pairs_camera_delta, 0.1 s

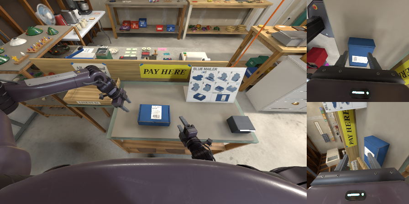R 158 120 595, -21 -54 81, -2 83 55, 60. L -167 27 677, 37 54 75, 5 -82 57, 60. Base. Head 0 55. Camera 773, 0 -57 -82

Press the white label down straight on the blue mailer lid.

R: position x=-2 y=+0 z=+0 rotation rx=+0.0 ry=+0.2 rz=+0.0 | L: position x=-10 y=-2 z=-1 rotation rx=-0.2 ry=+0.0 rz=+0.0 | base forward=+0 left=+0 turn_left=+0.0
